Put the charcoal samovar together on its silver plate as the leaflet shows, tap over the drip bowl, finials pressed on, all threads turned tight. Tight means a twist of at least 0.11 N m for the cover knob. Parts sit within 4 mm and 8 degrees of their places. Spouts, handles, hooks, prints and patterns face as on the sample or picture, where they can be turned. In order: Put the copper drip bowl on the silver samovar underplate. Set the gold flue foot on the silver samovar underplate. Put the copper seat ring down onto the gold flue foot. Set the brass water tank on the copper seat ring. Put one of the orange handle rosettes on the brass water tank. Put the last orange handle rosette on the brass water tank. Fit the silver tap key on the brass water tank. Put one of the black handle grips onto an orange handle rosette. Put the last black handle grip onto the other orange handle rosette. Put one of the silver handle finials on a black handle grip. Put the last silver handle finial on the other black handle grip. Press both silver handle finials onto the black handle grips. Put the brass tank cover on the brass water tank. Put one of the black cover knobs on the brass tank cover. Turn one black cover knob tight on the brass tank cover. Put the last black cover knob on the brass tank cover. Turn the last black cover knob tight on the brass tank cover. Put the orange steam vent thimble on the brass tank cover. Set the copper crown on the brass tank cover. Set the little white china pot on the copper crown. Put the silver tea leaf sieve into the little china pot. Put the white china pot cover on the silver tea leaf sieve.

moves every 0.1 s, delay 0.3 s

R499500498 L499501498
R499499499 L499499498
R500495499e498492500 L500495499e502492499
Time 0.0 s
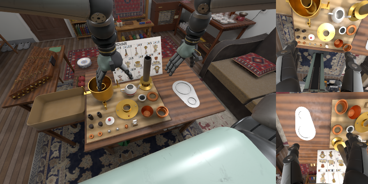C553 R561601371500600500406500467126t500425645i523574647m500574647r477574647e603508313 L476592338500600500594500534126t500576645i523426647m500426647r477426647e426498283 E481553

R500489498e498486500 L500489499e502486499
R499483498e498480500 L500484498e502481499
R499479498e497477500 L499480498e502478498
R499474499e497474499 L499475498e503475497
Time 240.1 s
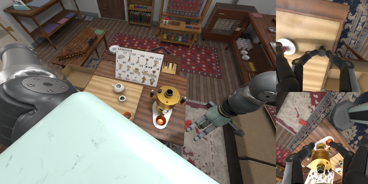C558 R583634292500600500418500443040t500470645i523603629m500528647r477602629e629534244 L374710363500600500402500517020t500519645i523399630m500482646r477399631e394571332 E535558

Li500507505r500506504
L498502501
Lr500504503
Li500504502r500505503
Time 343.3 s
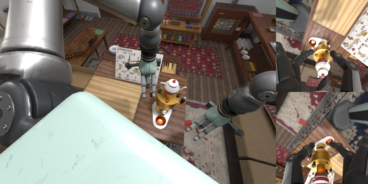C558 R583634292500600500418500443040t500470645i523603629m500528647r477602629e628533244 L512613340500600500491500600045t500532645i523398629m500469647r477400631e442518352 E535558

hold
hold
hold
hold
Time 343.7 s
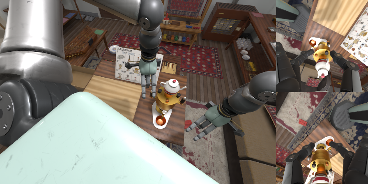C558 R583634292500600500418500443040t500470645i523603629m500528647r477602629e628533244 L512613340500600500491500600045t500532645i523398629m500469647r477400631e442518352 E535558

done
